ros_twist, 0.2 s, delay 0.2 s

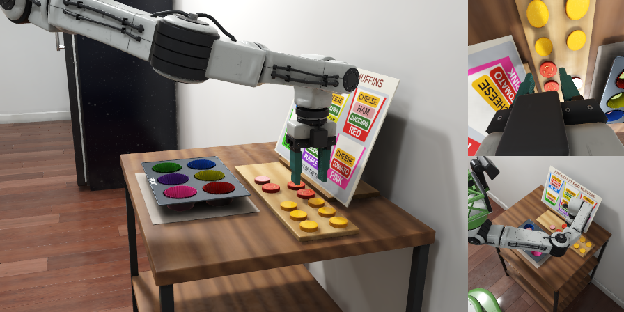R 878 9 58, 0 0 -100, -96 -28 0, 52. Base. Camera 699 -1043 442, 1 95 -31, 100 -1 0

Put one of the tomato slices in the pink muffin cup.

twist: {linear: {x: -0.014, y: 0.004, z: -0.061}, angular: {x: 0.00, y: 0.00, z: 0.00}}
gripper: {position: 0.052}
cmd_vel: {linear: {x: 0.000, y: 0.000}, angular: {z: 0.00}}
